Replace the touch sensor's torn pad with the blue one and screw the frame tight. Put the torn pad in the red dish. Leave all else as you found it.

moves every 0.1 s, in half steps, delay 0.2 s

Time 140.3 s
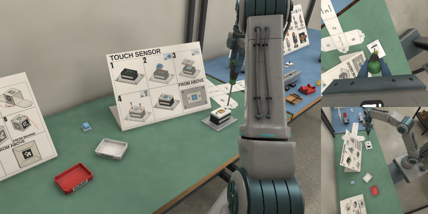C532 R571598480499600501518501402031e551525395

R498500501500526500500
hold
hold
R500498500500500500500
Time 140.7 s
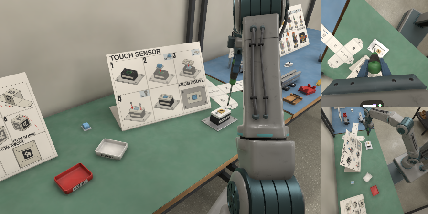C532 R571598480499600501485501401031e549525395

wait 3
R494506499500492500500
R489512497500484500500
R489514497500486500500
R494514499
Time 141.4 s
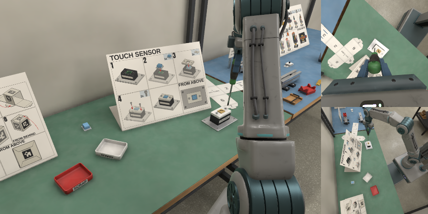C532 R571598480499600501486501401031e549525395

R500512500
R500512500500496500500
R500508500498476501500
R500506500498450501500
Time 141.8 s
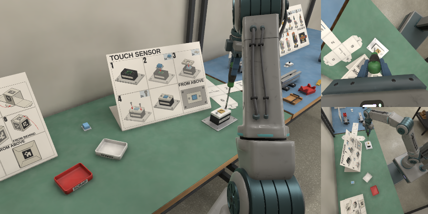C532 R569601480499600501492501400031e548525395

R500506500498420501500
R499506498500400500500
R499506498500388500500
R502506499500386500500
